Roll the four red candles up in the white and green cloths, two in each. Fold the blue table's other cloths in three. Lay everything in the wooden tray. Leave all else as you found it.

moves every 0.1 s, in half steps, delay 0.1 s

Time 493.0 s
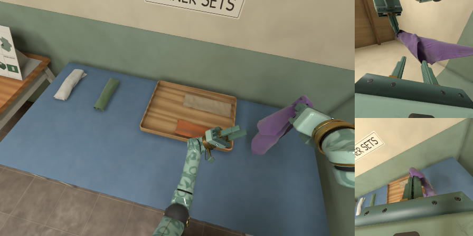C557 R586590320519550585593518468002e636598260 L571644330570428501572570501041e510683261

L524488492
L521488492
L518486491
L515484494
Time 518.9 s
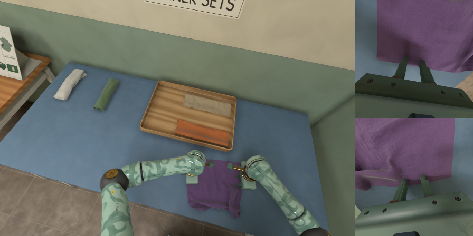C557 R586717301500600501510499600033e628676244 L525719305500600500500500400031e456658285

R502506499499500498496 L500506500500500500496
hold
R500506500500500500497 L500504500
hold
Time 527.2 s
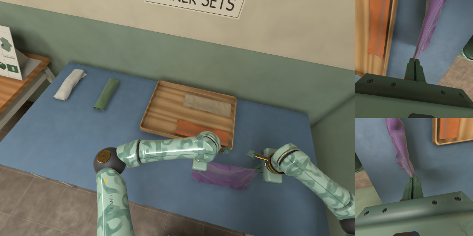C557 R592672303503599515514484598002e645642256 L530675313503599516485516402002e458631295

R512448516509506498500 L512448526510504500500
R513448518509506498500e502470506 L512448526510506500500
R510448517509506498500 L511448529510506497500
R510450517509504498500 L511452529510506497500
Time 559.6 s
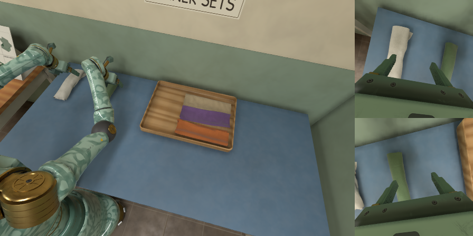C557 R422686422509591542598500479088e436661333 L359688437509591541598500479089e301649366

R487502502 L490502503
R472504506 L476504505
R459510508 L463512510
R451518511 L456520515
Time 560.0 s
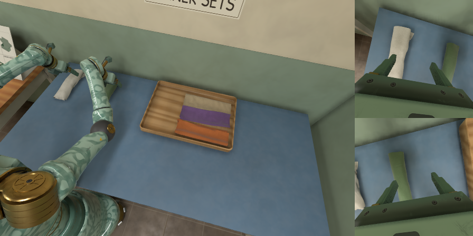C557 R419687423509591541598500479088e433660335 L356689438510591541598499479089e298650366

R452524513 L458526514
R457526512 L462528513
R464528509 L469528512
R473530507 L475530511
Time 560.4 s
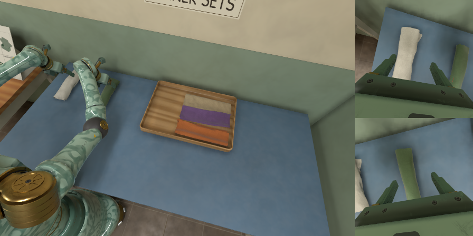C557 R409693426509591541598500479088e426658336 L347695441509591541598500478089e294652365

R480536507 L483536507
R488540507 L488540507
R492544506 L492544506
R496548505 L495548504
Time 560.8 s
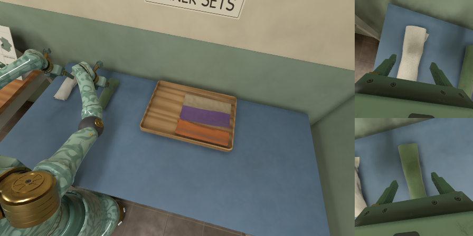C557 R405700428509591541598500479088e423658337 L344702443509591541598500479089e293654364

R498548501 L498548501
R499546498500500500500 L500546500
R499538498 L502538499
R499526498 L500526500501498502500
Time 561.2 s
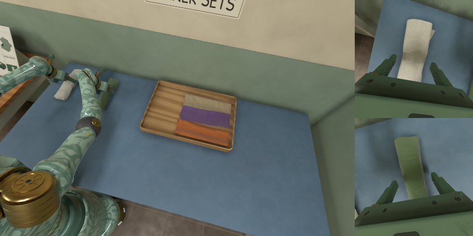C557 R405710429509591541598500479088e421659337 L343713443510591541598499478089e296657362

R502512499 L499512498
L500504497
hold
R499498498
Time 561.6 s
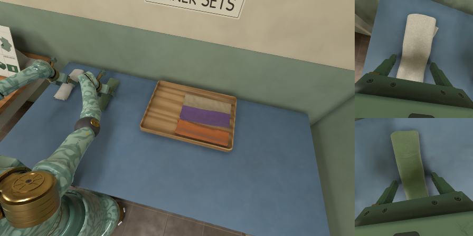C557 R405714429509591541598500479088e420659336 L343717443509591541598500479089e297658362

hold
L500500500
L500502500
L500504500
L499504498
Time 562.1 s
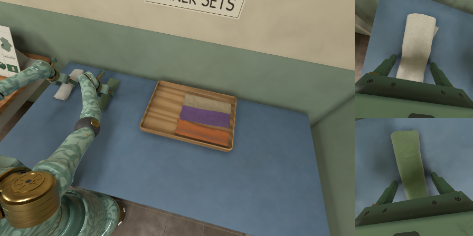C557 R405714428509591541598500479088e420659336 L343717443509591541598500479089e297658362

L499504498
L499504498
L502504499
L502504499
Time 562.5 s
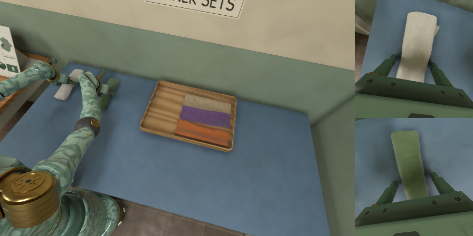C557 R405714428509591541598500479088e420659336 L343719443509591541598500479089e298659362

L500504500
L499504498
L499504498
hold
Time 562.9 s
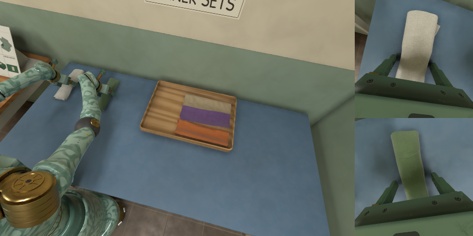C557 R405714428509591541598500479088e420659336 L343719443509591541598500479089e298659362

L500498500
hold
hold
L500498497
hold
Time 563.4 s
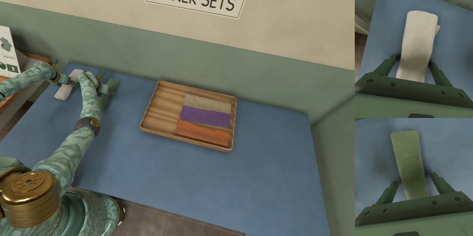C557 R405714428509591541598500479088e420659336 L343719443509591541598500479089e298659362

hold
hold
R500502500
R500504500
R499504498
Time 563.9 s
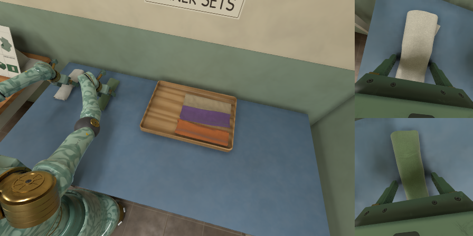C557 R405715429509591541598500479088e419659337 L343719443509591541598500479089e298659362

R500504497
R500504497
R502504499
R500498500
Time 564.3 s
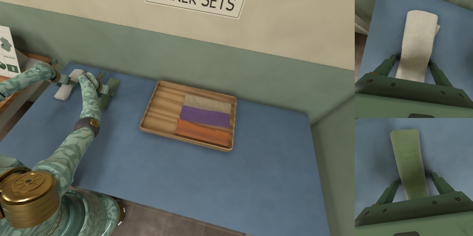C557 R405715429509591541598500479088e419659336 L343719443509591541598500479089e298659362

hold
hold
R500498497
hold
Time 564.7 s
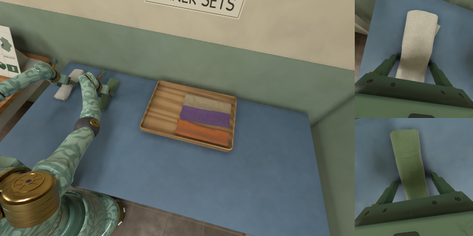C557 R405715429509591541598500479088e419659336 L343719443509591541598500479089e298659362

hold
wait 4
R500498500500500500495 L499498498500500500495
hold
R499498498500500500495 L500498500500500500495
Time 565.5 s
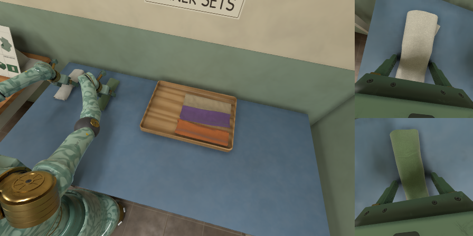C557 R405715429509591541598500479083e419659336 L343719443509591541598500479084e298659362

hold
R502498499500500500495 L502498499500500500495
R502498499
R500498500500500500495 L499500498500500500495
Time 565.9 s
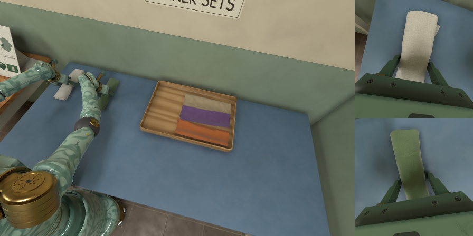C557 R405715429509591541598500479072e419659336 L343719443508591541598500479074e298659362

hold
R499498498500500500495 L499498498500500500495
hold
R500500497500500500495 L502498499500500500495
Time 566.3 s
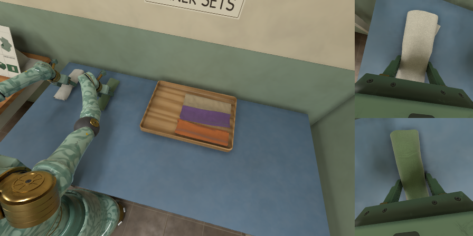C557 R405715429509591541598500479063e419659336 L343719443508591541598500479064e298659362

hold
R500498500500500500495 L500500500500500500495
R500498500
R500498500500500500495 L499498498500500500495
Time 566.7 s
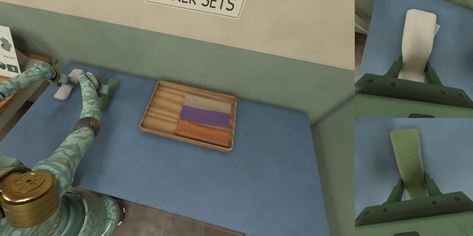C557 R405715429509591541598500479053e419659336 L343719443508591541598500479054e298659362

hold
R499498498500500500495 L500498500500500500495
L500500500
R502500499500500500495
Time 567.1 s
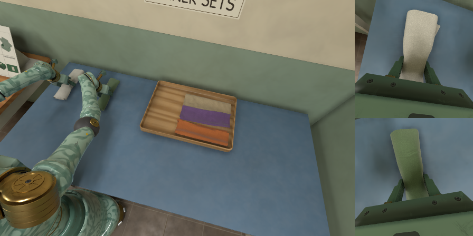C557 R405715428509591541598500479049e419659337 L343719443508591541598500479049e298659362

R502502499500500500504
L500500500500500500495
hold
L500500500500500500504
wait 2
R500500500 L502496499502500499500
R500496500 L502494499
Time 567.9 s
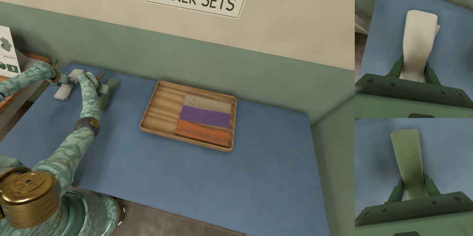C557 R405715428509591541598500479049e419659336 L343719443508591541598500479049e298659362

R500490500 L500488500
R502486499502500499504 L499484498500500500504
R499482498 L499482498
R499484498 L500484497
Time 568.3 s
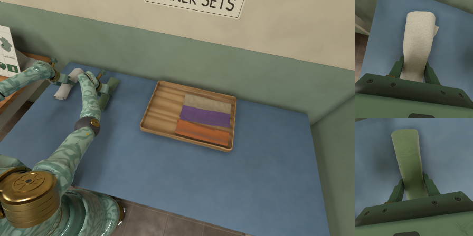C557 R405713429509591541598500479048e420659336 L343717443509591541598500479048e297659362

R500482500 L502482499
R502482499 L500484500
R500484497 L499484498
R499486498 L500484497
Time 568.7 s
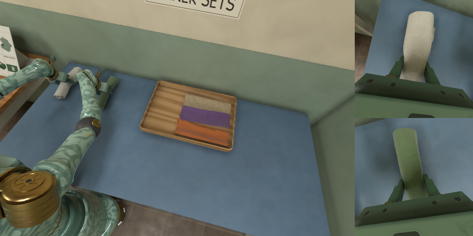C557 R405710428509591541598500479048e421659336 L343714443509591541598500479048e296658362

R499488498 L500486497
R500488500 L499490498
hold
L500496500
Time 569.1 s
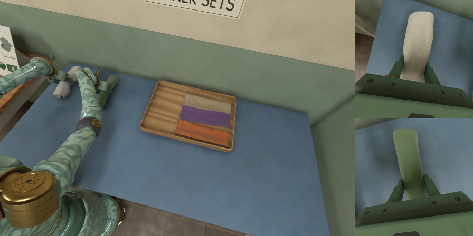C557 R405708429509591541598500479048e421659336 L343712443509591541598500479048e295657362

R499498498
hold
hold
R499488498 L500488497
R499476498 L500476497
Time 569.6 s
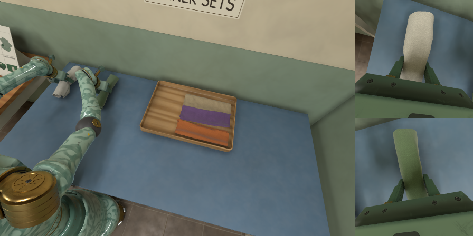C557 R405708429509591541598500479048e421659336 L343712443509591541598500479048e296657362

R500464500 L499462498
R502456499 L499456498
R502452499 L500452497
R500452500 L500452497
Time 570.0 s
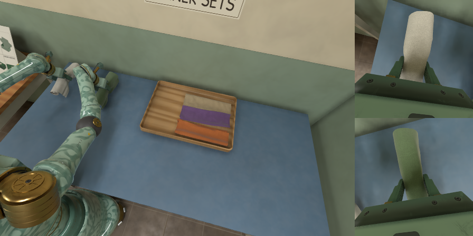C557 R405701429509590542598500479048e422658337 L343705443509591541598500479048e294655363

R500452500 L500452497
R499454498 L498454497
R499462498 L498462497
R499472498 L499470498
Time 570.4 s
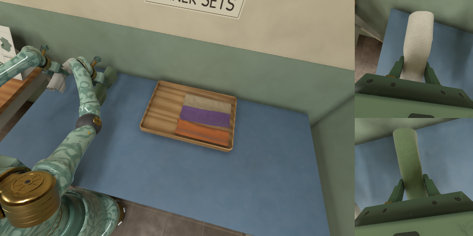C557 R405690429509590542598500479048e422655338 L343694443509591541598500479048e293652365

R499484498 L502484499
hold
hold
R502498499
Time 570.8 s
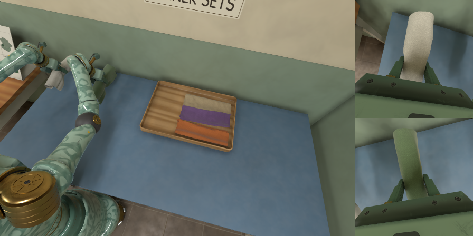C557 R405688428509591541598500479048e422655339 L343692443509591541598500479048e293651365

hold
hold
hold
hold
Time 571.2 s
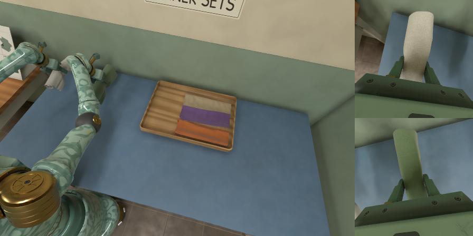C557 R405688429509590542598500479048e422655339 L343692443509591541598500479048e293651365

hold
hold
hold
hold
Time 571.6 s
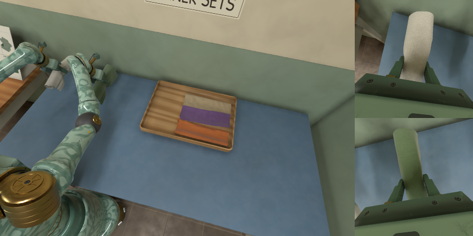C557 R405688429509590541598500479048e422655339 L343692443509591541598500479048e293651365

hold
hold
hold
B500499500
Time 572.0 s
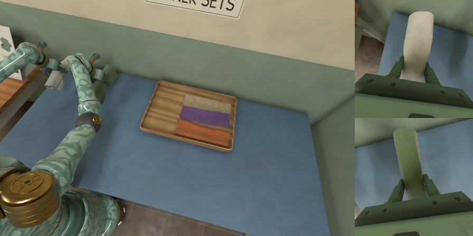C557 R405688429509590541598500479048e422655339 L343692443509591541598500479047e293651365

B500498500
B500496500
B500494500
B500493499
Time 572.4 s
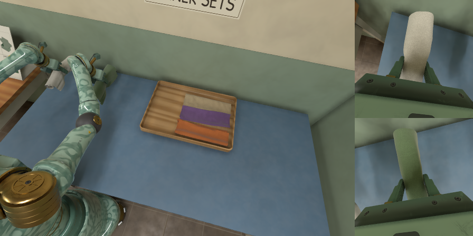C557 R406688428509590541598499479048e423655338 L344692443509591541598500479047e294651365

B499492499
B499491499
R500496497 B500490500
B500490500
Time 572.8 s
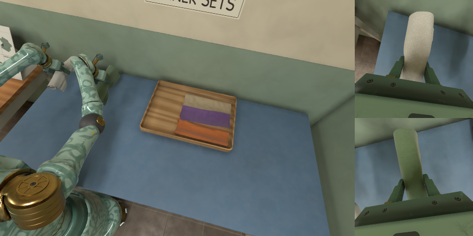C557 R410688427510590542598499479048e427655337 L348692442509591541598500479047e298651364

B500490500
B499490499
B499490499
B500491499
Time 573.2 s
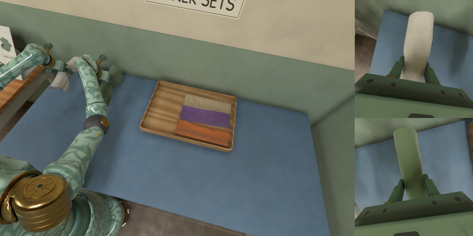C557 R415688426510591541598499479048e431655336 L353692441509591541598500479047e303651363

B500492500
B500493500
B500494500
B500496499
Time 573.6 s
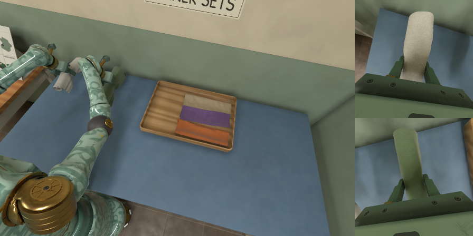C557 R418688425510591541598500478048e435655335 L356692440509591541598500479047e306651362

B500498500
hold
B500499500
B500497499
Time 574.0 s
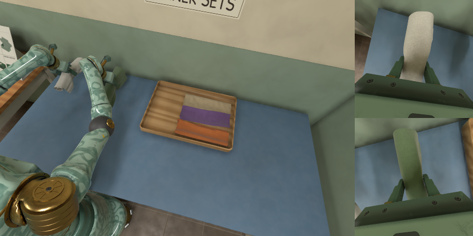C557 R419688425510591541598499478048e435655335 L357692440509591541598500479047e306651362

B499495499
B499494500
B500493500
B500492500
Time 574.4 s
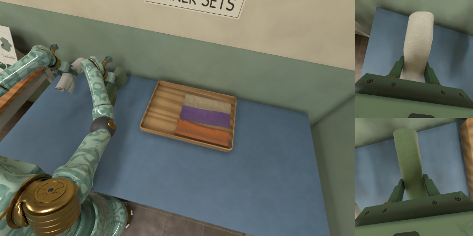C557 R421688424510590541598500478048e438655334 L359692439509591541598500479047e309651362

B500491499
B500490499
B500490499
B499490500
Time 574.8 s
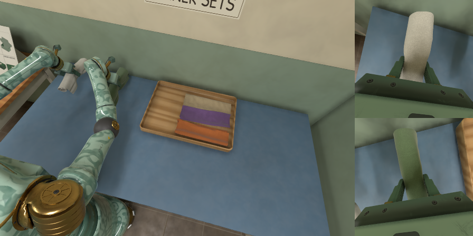C557 R426688423510590541598500478048e442655333 L364692438509591541598500478047e313651361

B499490500
B500490500
B500491499
B500492499
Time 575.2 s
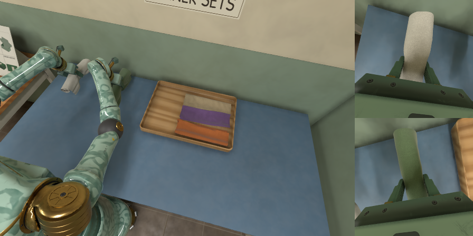C557 R430688422510590541598500478048e446655332 L368692437509591541598500478047e317651360

B499493499
B499495500
B500496500
hold
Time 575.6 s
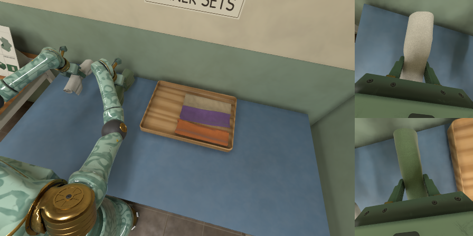C557 R433688421510590541598500478048e448655331 L371692436509591541598500478047e320651359

hold
B500499500
B500497500
B500495500
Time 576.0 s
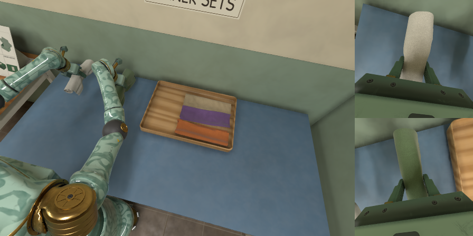C557 R433688421510590541598499478048e449655331 L371692436509591541598500478047e321651359

B500494500
B499493499
B499492499
B500491500
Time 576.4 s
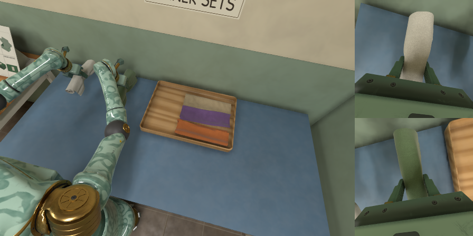C557 R436688420510591541597499478048e452655330 L374692436509591541598500478047e324651358

B500490500
B500489499
B499489499
B499490499
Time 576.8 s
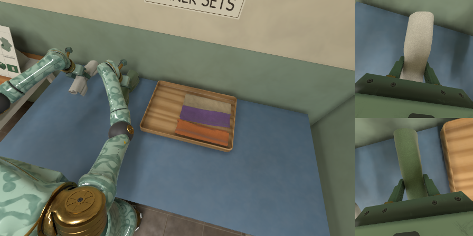C557 R441688419510591541597499478048e457655329 L379692435509591541598500478047e328651357

B500491500
B500491500
B500492500
B500494499
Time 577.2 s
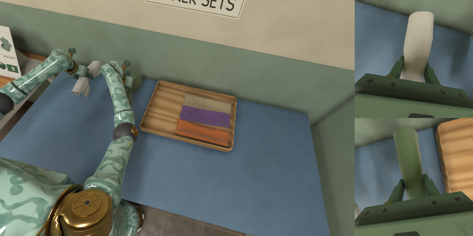C557 R445688418510591541597499477048e460655328 L383692434509591541598500478047e332651356

B500495499
R499498498 B499496500
hold
hold
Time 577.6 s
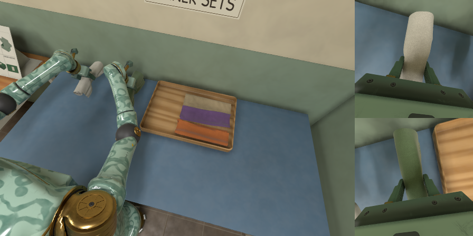C557 R447688417510591541597500477048e462655327 L385692433509591541597500478047e333651356

B500499500
B500497500
B500495499
L500496497 B500493499
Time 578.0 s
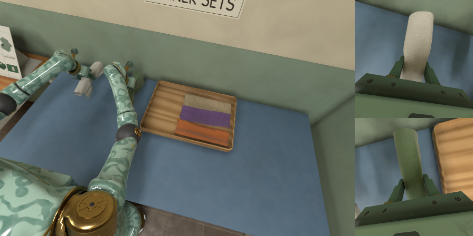C557 R448688417510591541597499477048e463655327 L386692433509591541597500478047e335651356

B500492500
B500492500
B500491499
B500490499
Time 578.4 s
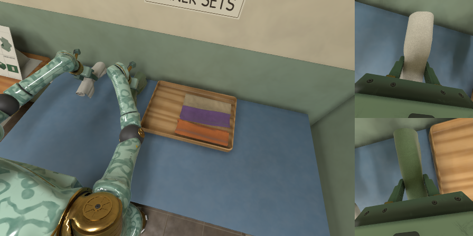C557 R451688416510590541597500477048e466655326 L389692432509591541597500478047e337651355

B499489500
B499490500
B500490499
B500491499
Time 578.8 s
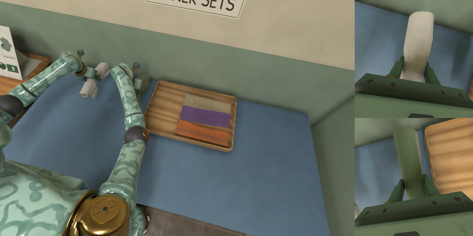C557 R456688415510590541597500477048e471655325 L394692431509591541597500477047e343651354

B500491499
B500492500
B500494500
B499496500
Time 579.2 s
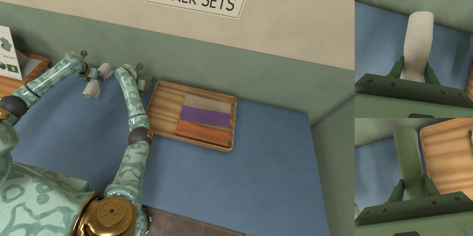C557 R460688414510590541597500477048e474655324 L398692430509591541597500477047e346651353

B499497500
hold
B500499500
B500498499
